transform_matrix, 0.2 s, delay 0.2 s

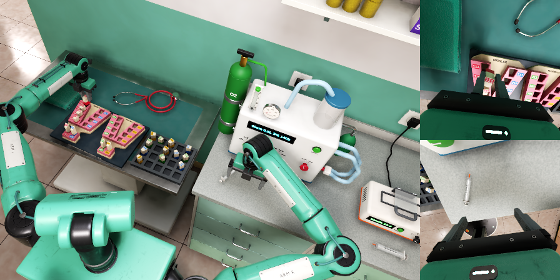R 512 -263 257, 0 0 -100, 0 -100 0, 110. L 704 556 105, -1 0 -100, -1 -100 0, 23. Camera -79 -243 1248, 57 13 -81, 36 -93 11
right matrix: 1.000 0.000 -0.002 0.512 0.000 -1.000 -0.001 -0.263 -0.002 0.001 -1.000 0.257; gripper: 0.110
left matrix: 1.000 -0.015 -0.006 0.704 -0.015 -1.000 0.000 0.556 -0.006 0.000 -1.000 0.105; gripper: 0.023

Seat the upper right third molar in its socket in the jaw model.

right matrix: 1.000 0.000 -0.001 0.512 0.000 -1.000 -0.001 -0.264 -0.001 0.001 -1.000 0.257
left matrix: 0.994 0.111 -0.008 0.707 0.111 -0.994 0.002 0.572 -0.007 -0.003 -1.000 0.093; gripper: 0.018
